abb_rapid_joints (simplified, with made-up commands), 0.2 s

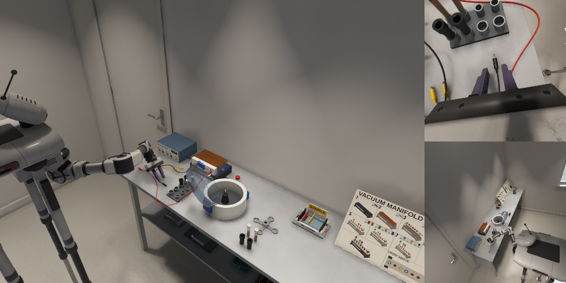R joints 61 102 -106 107 -108 98 137, 714 -216 48, -1 -60 -80, -100 1 0, 29. Torso joints 672. Base. Camera -134 -1388 1177, 64 56 -52, 65 -76 -1
MoveAbsJ [60.7,102.2,-106.2,107.1,-108.4,98.0,136.6], v10, fine, tool0;
g_MoveTo 28.7;
Set_torso [671.7];
Set_base [0.0,0.0,0.0];

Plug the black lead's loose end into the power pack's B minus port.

MoveAbsJ [62.2,101.0,-107.7,105.9,-110.1,95.9,135.9], v150, fine, tool0;
Set_base [0.2,0.0,0.0];
